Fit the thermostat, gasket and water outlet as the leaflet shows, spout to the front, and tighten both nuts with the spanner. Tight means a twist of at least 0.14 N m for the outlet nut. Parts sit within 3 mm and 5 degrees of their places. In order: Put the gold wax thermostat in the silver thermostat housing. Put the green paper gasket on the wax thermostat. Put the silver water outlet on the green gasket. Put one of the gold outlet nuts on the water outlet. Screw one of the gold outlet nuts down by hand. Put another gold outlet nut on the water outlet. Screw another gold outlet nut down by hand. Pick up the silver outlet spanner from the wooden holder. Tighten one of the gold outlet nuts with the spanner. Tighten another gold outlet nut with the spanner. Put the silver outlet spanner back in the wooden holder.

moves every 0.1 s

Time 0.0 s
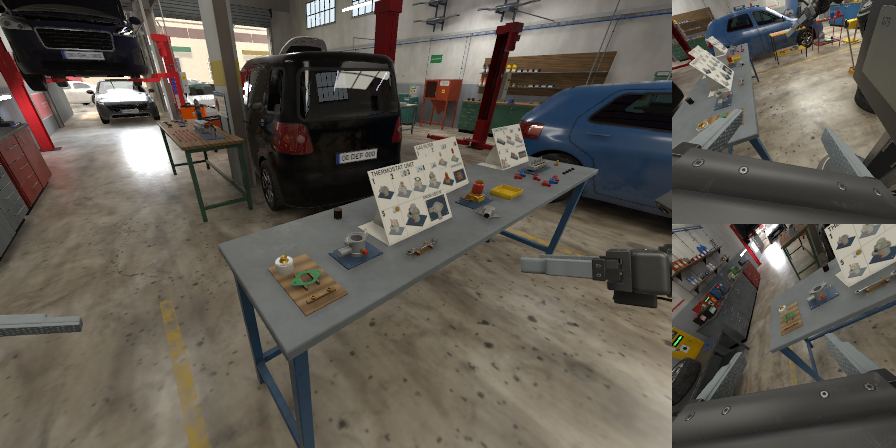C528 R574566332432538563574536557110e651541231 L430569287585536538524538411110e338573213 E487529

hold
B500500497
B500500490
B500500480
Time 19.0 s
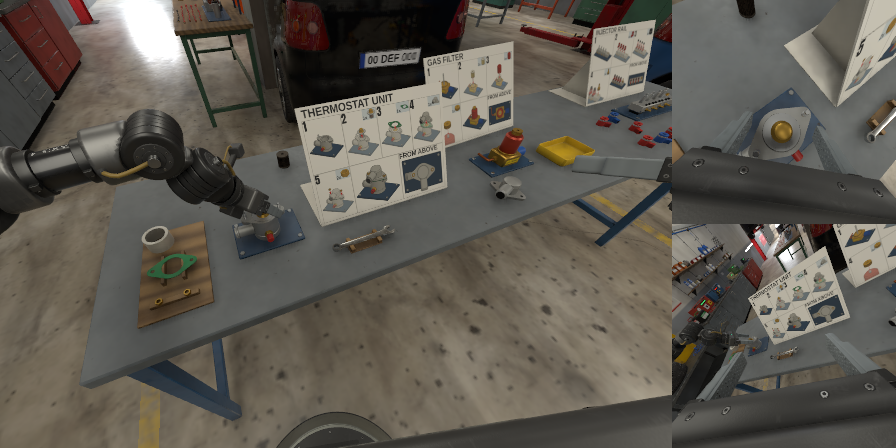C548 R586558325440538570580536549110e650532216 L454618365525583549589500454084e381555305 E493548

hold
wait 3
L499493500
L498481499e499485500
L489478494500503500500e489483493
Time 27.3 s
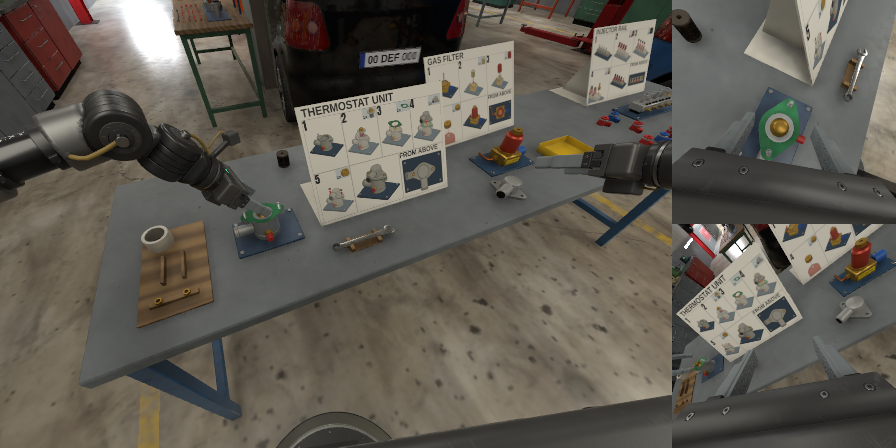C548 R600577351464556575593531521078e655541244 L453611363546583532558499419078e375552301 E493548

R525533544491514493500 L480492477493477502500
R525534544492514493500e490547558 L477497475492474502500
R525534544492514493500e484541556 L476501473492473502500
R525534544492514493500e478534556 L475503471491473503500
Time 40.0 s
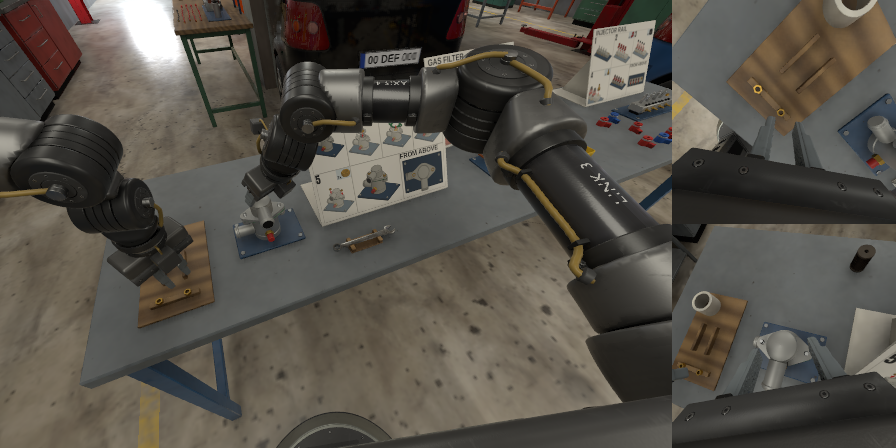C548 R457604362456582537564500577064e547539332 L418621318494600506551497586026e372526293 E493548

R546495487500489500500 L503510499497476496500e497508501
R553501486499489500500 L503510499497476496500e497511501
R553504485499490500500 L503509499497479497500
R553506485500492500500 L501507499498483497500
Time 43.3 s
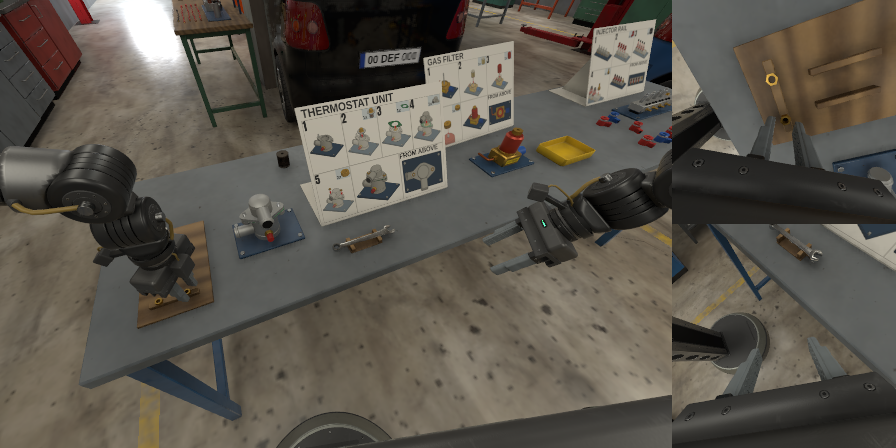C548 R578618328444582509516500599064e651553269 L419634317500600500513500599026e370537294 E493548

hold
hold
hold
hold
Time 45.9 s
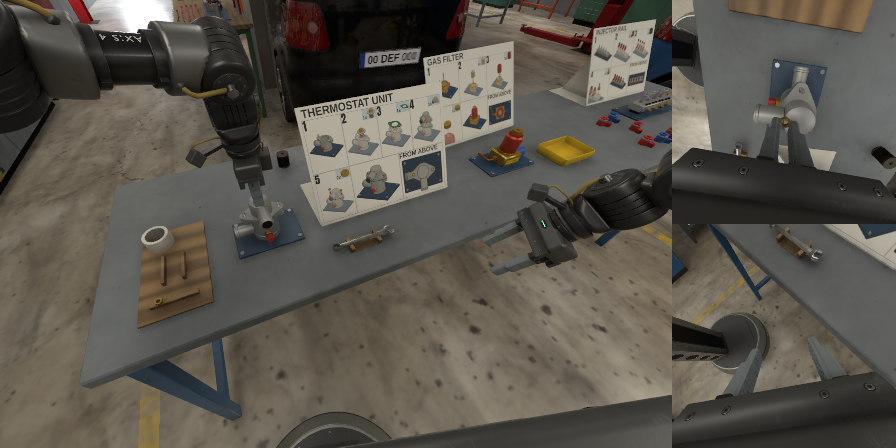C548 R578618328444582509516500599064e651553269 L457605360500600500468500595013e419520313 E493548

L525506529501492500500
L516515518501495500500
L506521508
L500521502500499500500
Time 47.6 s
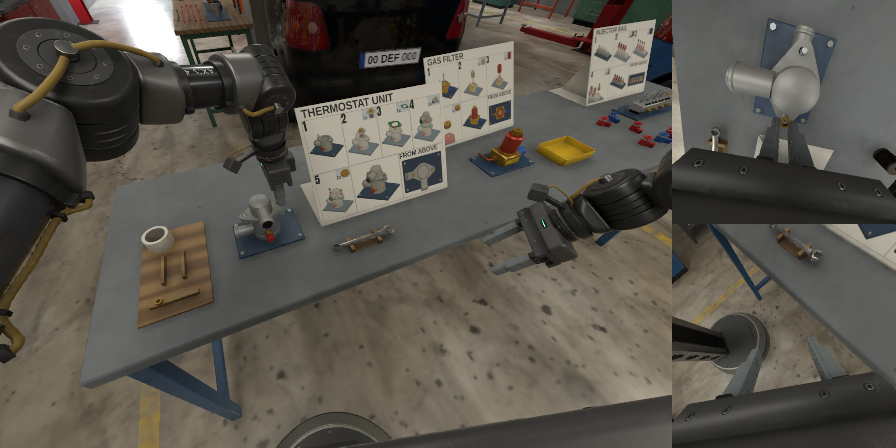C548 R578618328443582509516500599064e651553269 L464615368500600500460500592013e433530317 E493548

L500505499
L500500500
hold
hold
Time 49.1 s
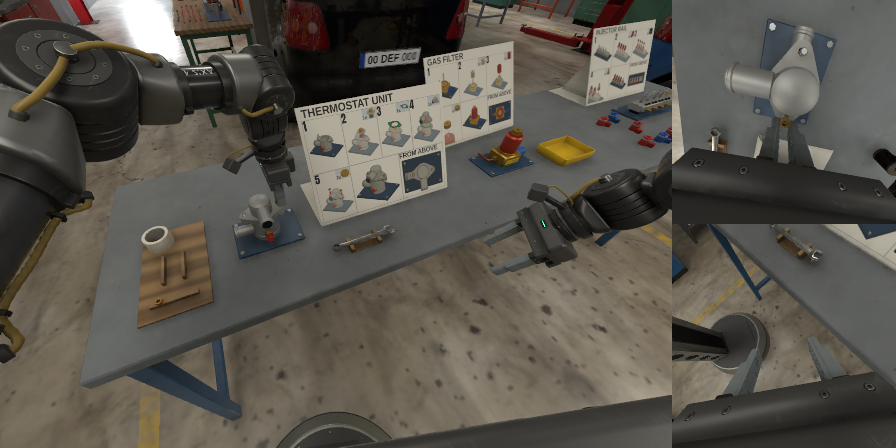C548 R578618328443582509516500599064e651553269 L464615368500600500460500592013e432531317 E493548

L501500499
hold
L502499501
hold
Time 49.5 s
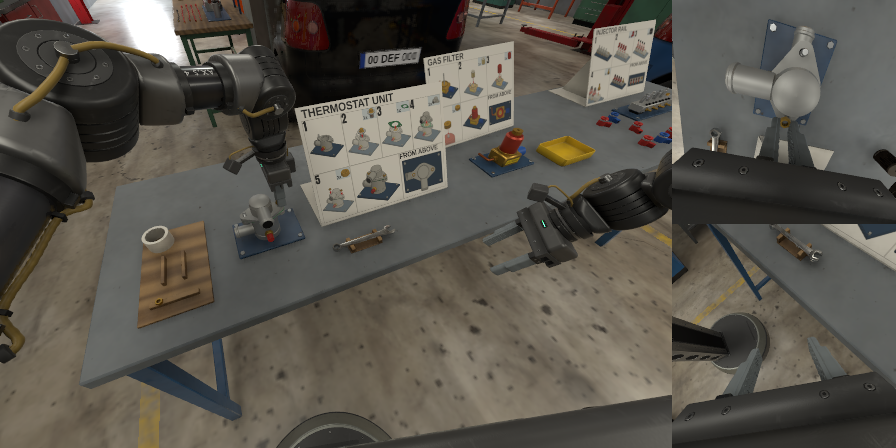C548 R578618328444582509516500599064e651553269 L464616368500600500460500592013e432531317 E493548

L502500501
L500501501
L499501501
L498501500
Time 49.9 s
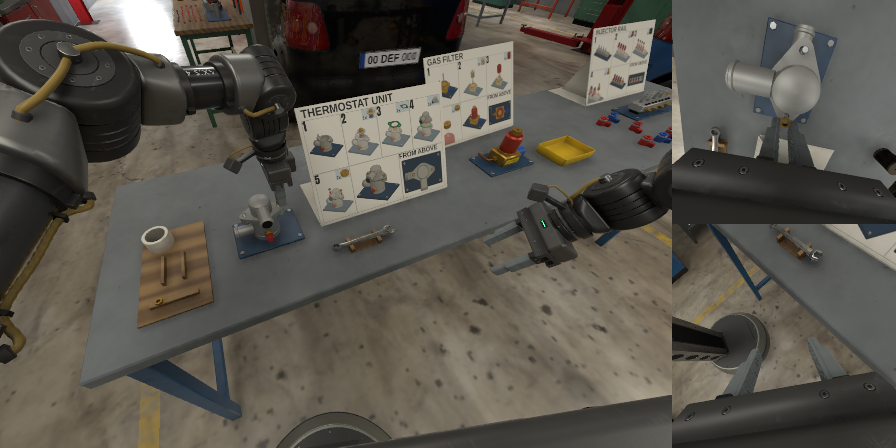C548 R578618328443582509516500599064e651553269 L464615368500600500460500592013e433531317 E493548

L499502499
L499503499
L499504499
hold
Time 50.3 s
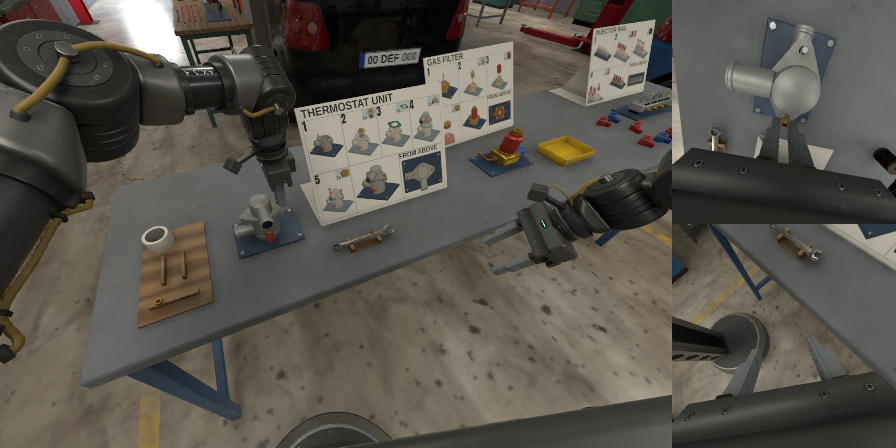C548 R578618328443582509516500599064e651553269 L464615368500600500460500592013e432531317 E493548

L500500500
L499500500
L499500500
hold
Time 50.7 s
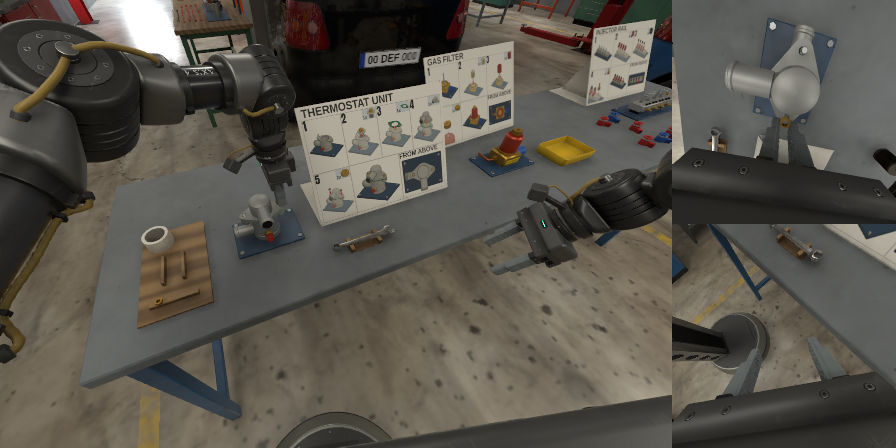C548 R578618328443582509516500599064e651553269 L464615368500600500460500592013e432531317 E493548

hold
hold
hold
L500501499
L500502499
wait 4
L499503500
L500502500
hold
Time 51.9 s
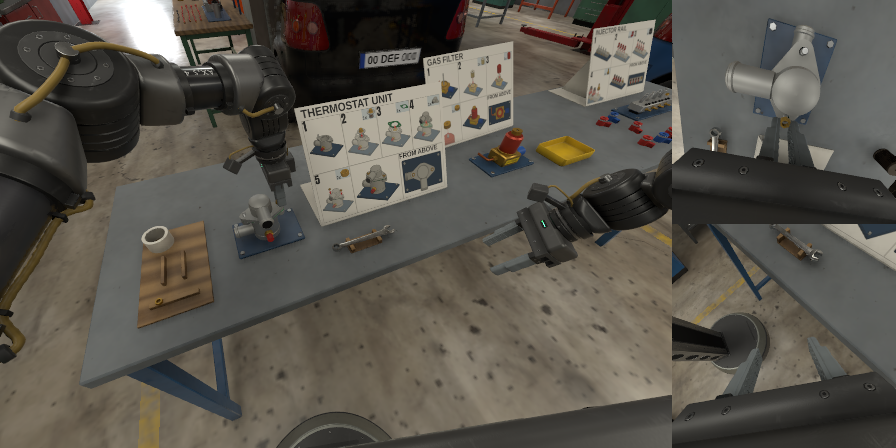C548 R578618328443582509516500599064e651553269 L464615368500600500460500592013e432531317 E493548

L501502500
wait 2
L501502499
L501502498
L500503498
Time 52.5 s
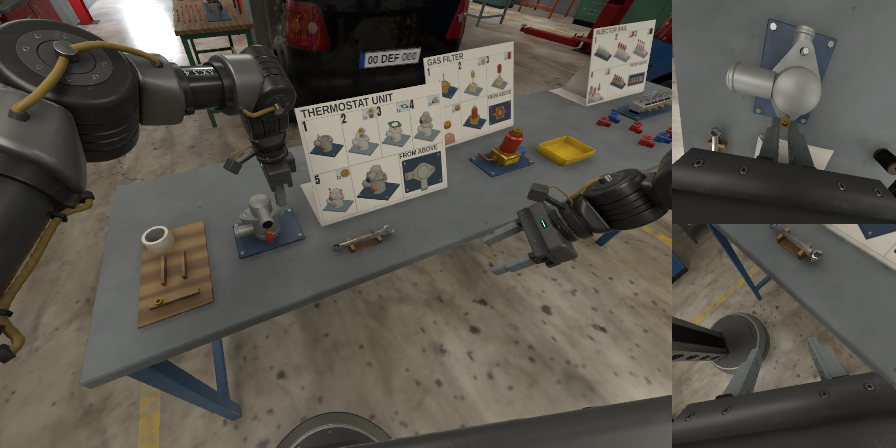C548 R578618328443582509516500599064e651553269 L464615368499600500460499592013e432531317 E493548

L499502499
L498502500
hold
L497502501
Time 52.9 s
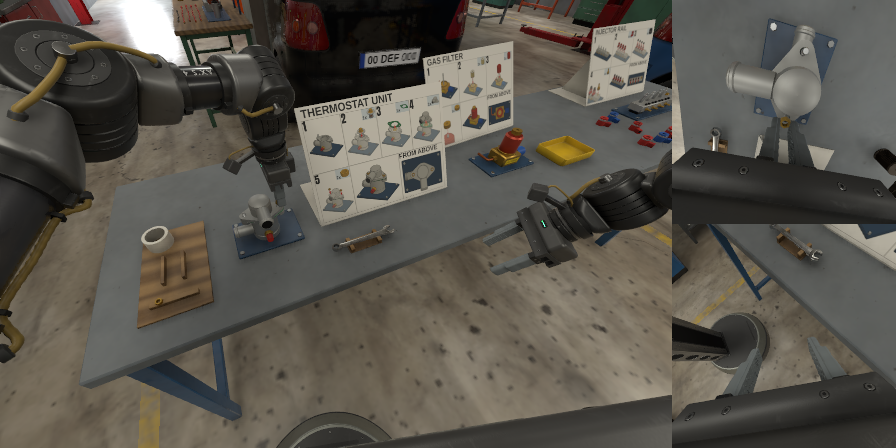C548 R578618328443582509516500599064e651553269 L464615368500600500460500592013e432531317 E493548

L497502502
hold
L500501501
L500501501
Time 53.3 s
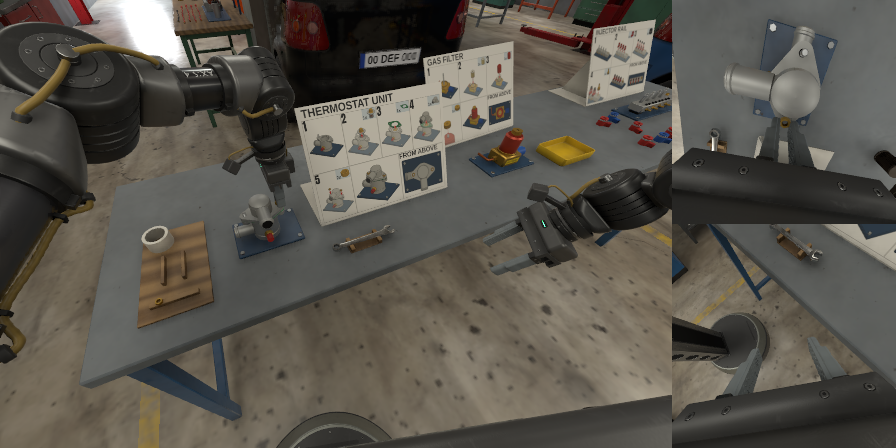C548 R578618328443582509516500599064e651553269 L464616368500600500460500592013e432531317 E493548

L500502501
hold
L500502501
hold
L500503500500500500500
hold
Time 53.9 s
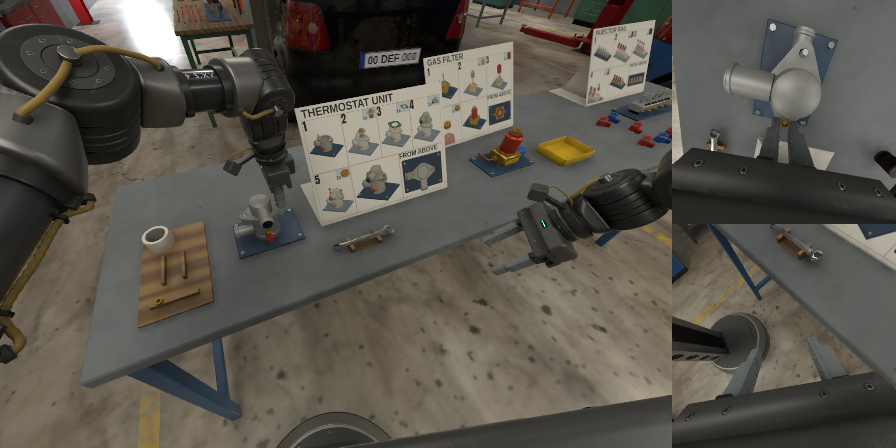C548 R578618328443582509516500599064e651553269 L464617368500600500460500592013e432532317 E493548

L500504500499500500500
L500503500
hold
L500502500
hold
L499502500
hold
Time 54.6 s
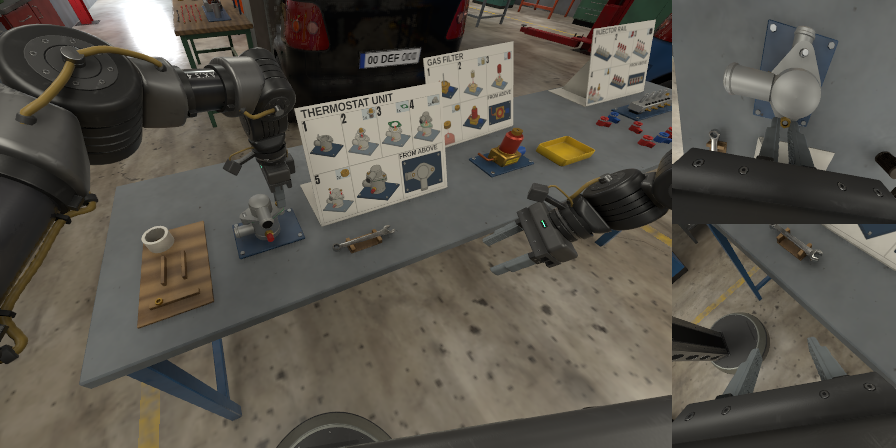C548 R578618328443582509516500599064e651553269 L464617368500600499460501592013e432532317 E493548

L500502501
L501502501
L501502500
hold
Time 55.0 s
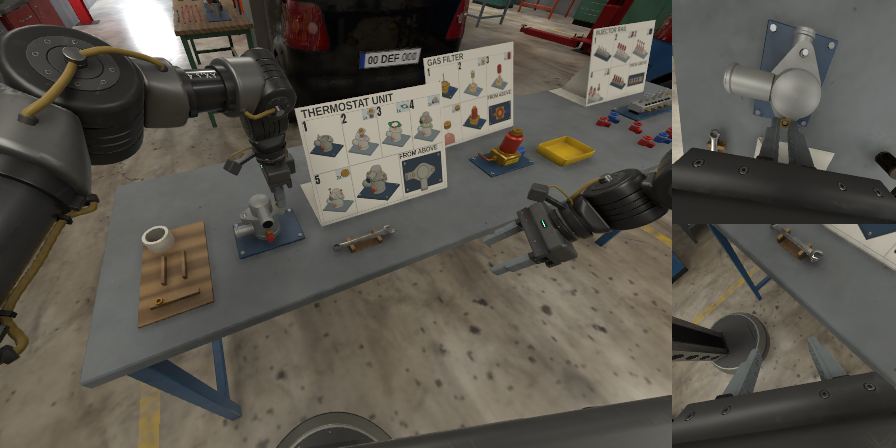C548 R578618328444582509516500599064e651553269 L464617368500600499460501591013e433532317 E493548

L501502499
hold
L500502498
hold
L499502499
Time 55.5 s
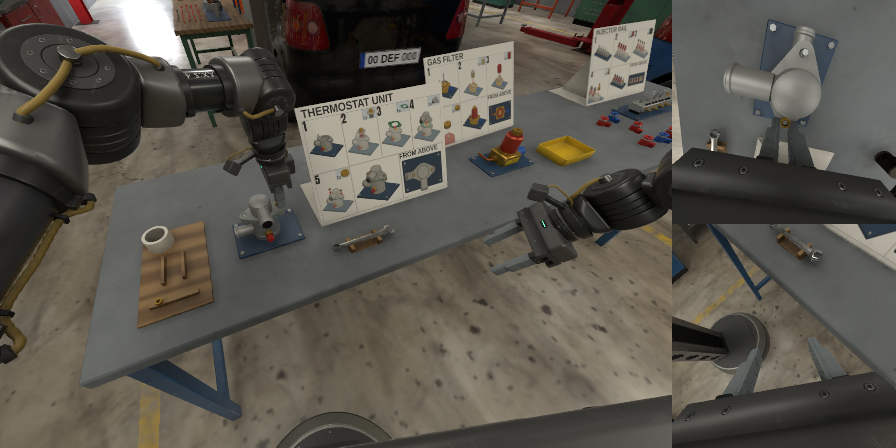C548 R578618328443582509516500599064e651553269 L464617368500600499460501592013e432531317 E493548

hold
L498502498
L498502499
L498502501
hold
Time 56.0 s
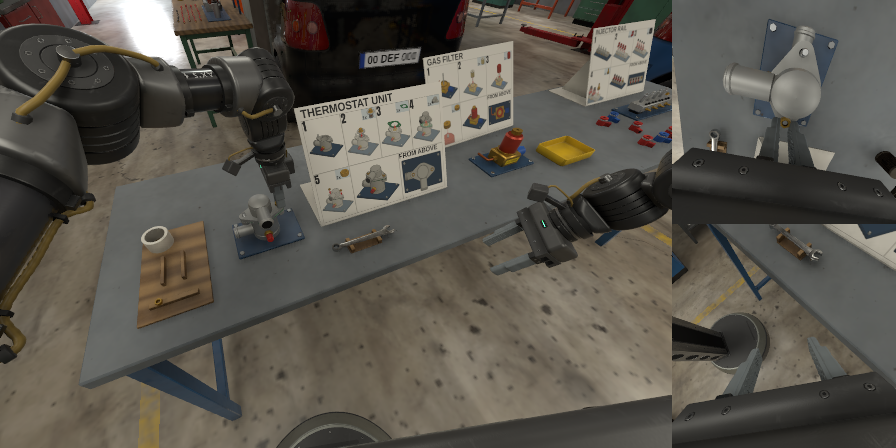C548 R578618328443582509516500599064e651553269 L463617368500600499460501592013e432532317 E493548

hold
hold
L499502502
L500502503
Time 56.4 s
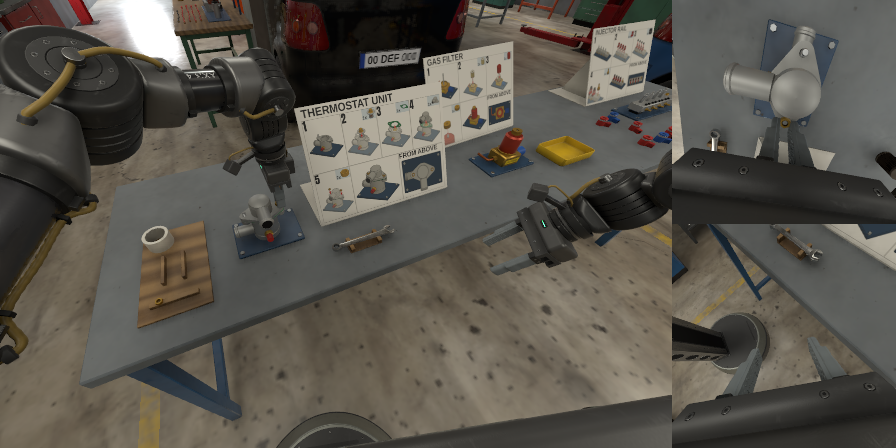C548 R578618328443582509516500599064e651553269 L464617368500600499460501592013e433532317 E493548

L500502502
hold
L502502502
L502502501
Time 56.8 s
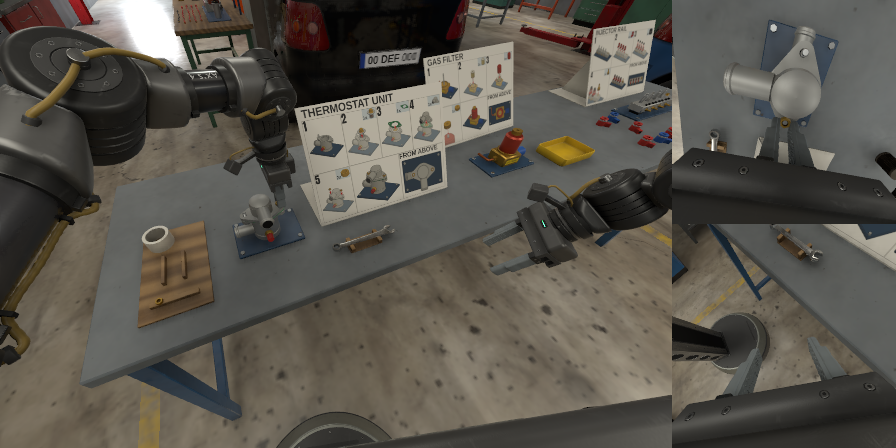C548 R578618328444582509516500599064e651553269 L464617368499600498459501591013e434532317 E493548

hold
L502502500
L503502499
hold
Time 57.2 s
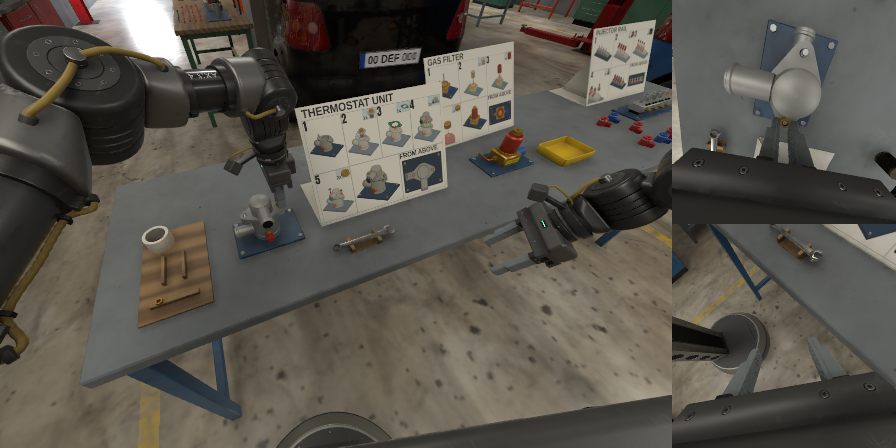C548 R578618328444582509516500599064e651553269 L464617368499600499460500591013e433532317 E493548

L503502498
L502502497
L502501496
L501502496
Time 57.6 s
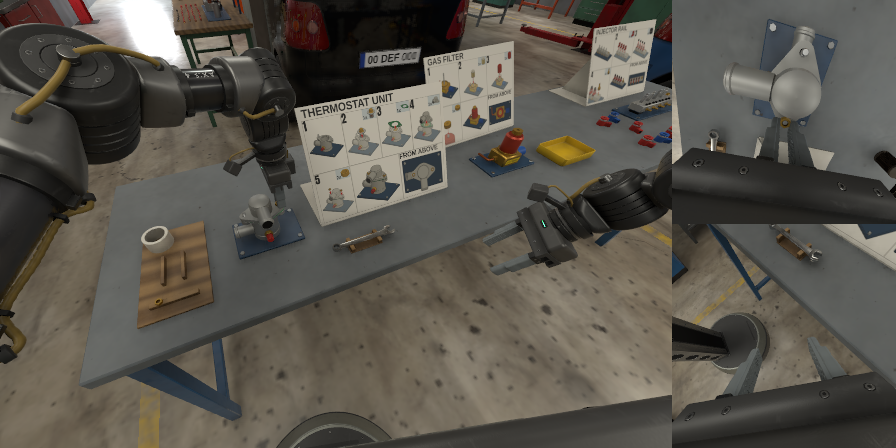C548 R578618328443582509516500599064e651553269 L464617368499600500460500592013e432531317 E493548

L500500500500500500500
hold
hold
hold
hold
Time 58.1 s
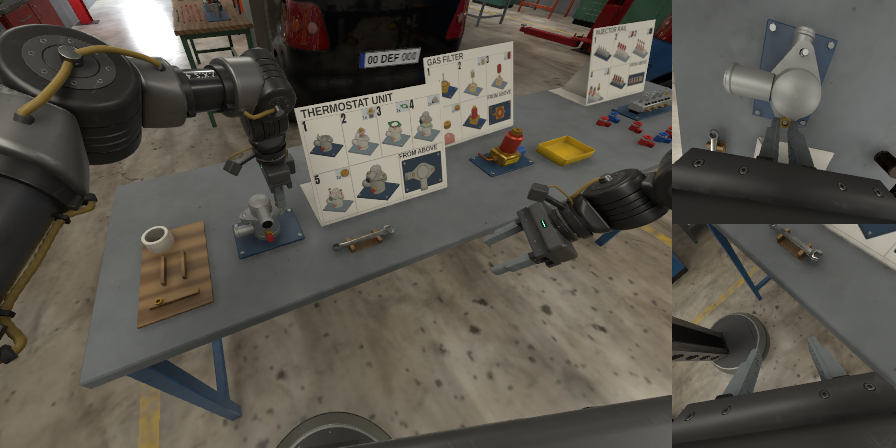C548 R578618328443582509516500599064e651553269 L464617368499600500460500591013e432532317 E493548

L501500499500513499500
L502500499500526499500
L502500498500531499500
L502500498500529499500
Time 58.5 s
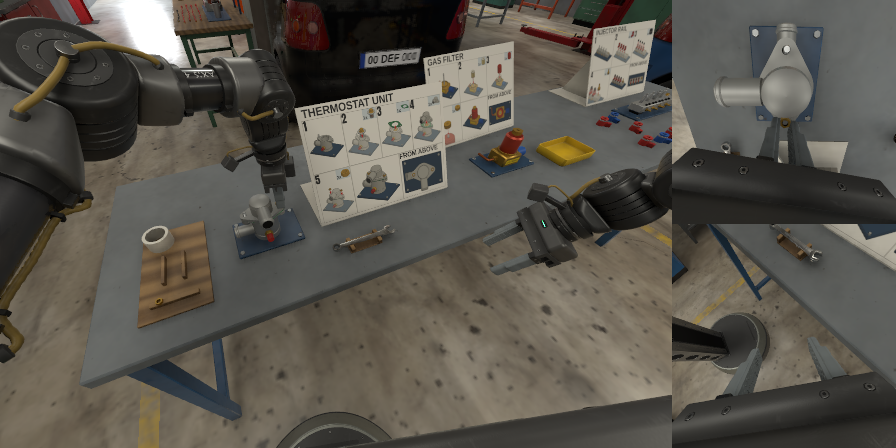C548 R578618328444582509516500599064e651553269 L464617368500600500487500599013e432530317 E493548

L502500499500519499500
L501500499500508500500
hold
hold
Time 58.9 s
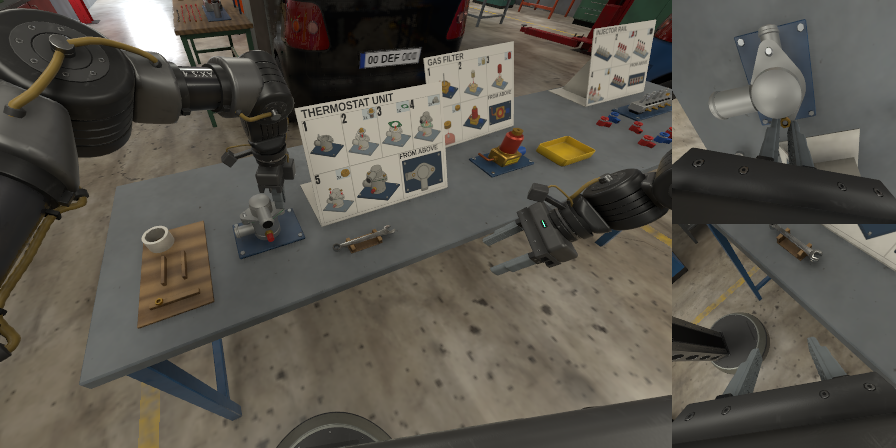C548 R578618328444582509516500599064e651553269 L464617367500600500504500600013e432529316 E493548

L501500500500500500510
L501500500500500499504
hold
hold
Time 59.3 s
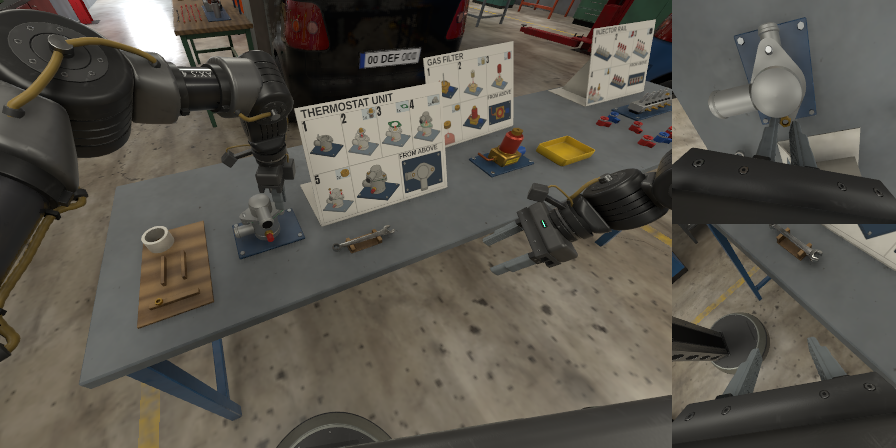C548 R578618328443582509516500599064e651553269 L464617367501600500504500600017e432529316 E493548

hold
L500499500
L500500501500487500500
L500502502500464500500
L500503502500459500500
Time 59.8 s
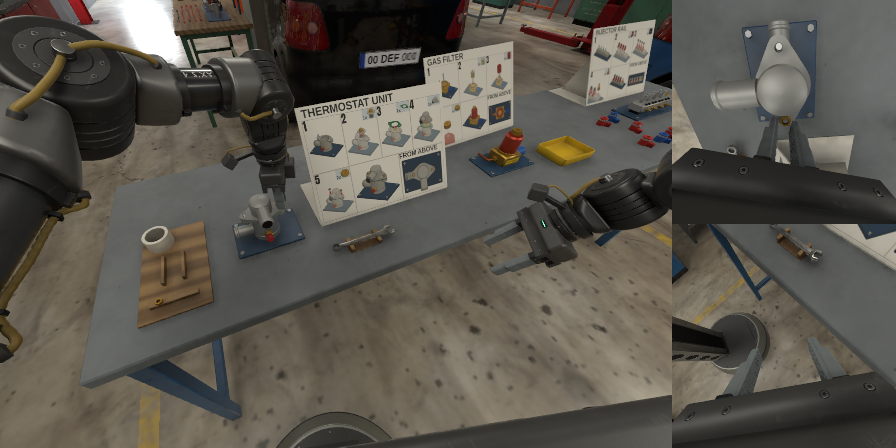C548 R578618328443582509516500599064e651553269 L464617368501600500482500598017e431531317 E493548

L500502502500475500500
hold
L500500499
L500500499
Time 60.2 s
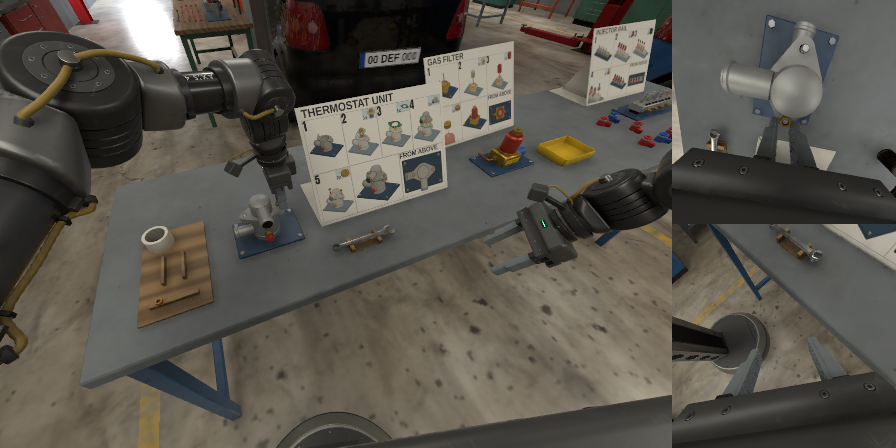C548 R578618328443582509516500599064e651553269 L464617368501600500461500592017e431533317 E493548

hold
hold
L502500499
L504500498
L505500498
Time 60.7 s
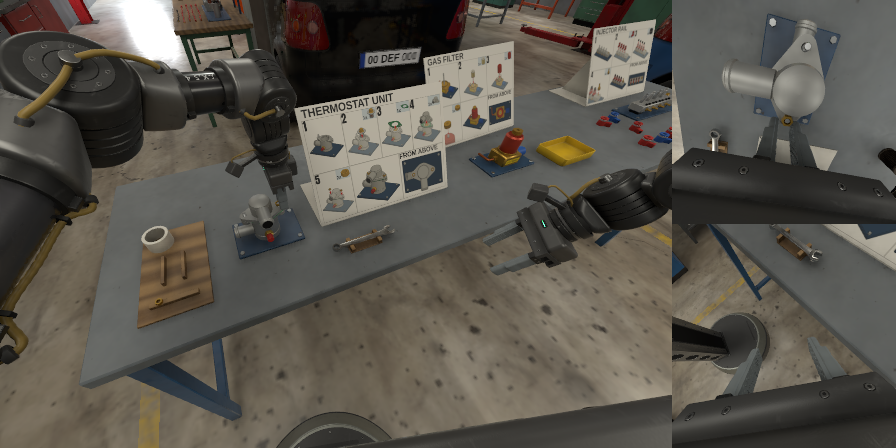C548 R578618328444582509516500599064e651553269 L465617368500600500461500592017e432533317 E493548

L505500497
L505500495
L505500495
L501500504
